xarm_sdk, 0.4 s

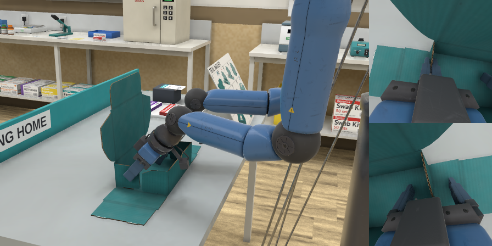R 500 -157 20, 48 0 -88, 0 -100 0, 90. L 514 76 49, 63 -2 -78, -1 -100 1, 7. Base. Camera 85 1049 546, 26 -91 -31, -96 -28 2
right.set_servo_cartesian([499.6, -156.9, 19.8, -179.9, -28.7, -0.2])
right.set_gripper_position(811)
left.set_servo_cartesian([513.8, 76.2, 49.0, 179.4, -38.9, -0.5])
left.set_gripper_position(64)
base.move(0.0, 0.0, 0.0)

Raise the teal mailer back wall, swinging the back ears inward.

right.set_servo_cartesian([497.9, -159.1, 11.5, -179.8, -29.3, -1.2])
right.set_gripper_position(450)
left.set_servo_cartesian([516.2, 74.6, 42.9, 179.8, -38.0, -1.2])
left.set_gripper_position(46)
base.move(0.1, 0.0, 0.0)
